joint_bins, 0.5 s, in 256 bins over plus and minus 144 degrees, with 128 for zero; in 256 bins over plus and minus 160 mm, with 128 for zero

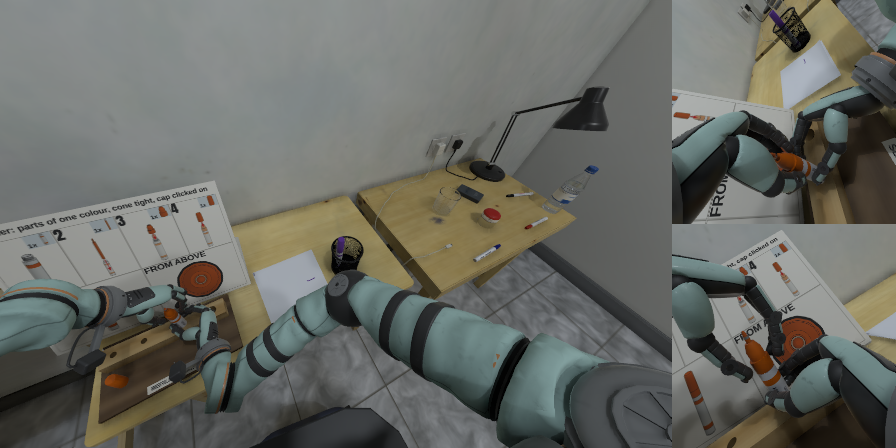R joints 77 -4 -108 72 6 -90 -132, 466 220 68, 45 86 -24, 89 -46 0, 14, tips 13 26 104, 17 52 105, 3 53 105. L joints 64 80 -72 120 79 -41 19, 466 219 108, 1 6 -100, -60 80 4, 25, tips 13 -20 104, 18 -58 106, 4 -58 105. Torso joints 164. Base. Camera 197 -26 616, 62 -26 -74, -31 -95 7

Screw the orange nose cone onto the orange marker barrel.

128 128 128 128 128 128 128 0 128 128 128 128 128 128 128 128 128 120 117 137 136 110 81 204 74 128 126 128 128 130 128 128 129 128 128 128 128 128
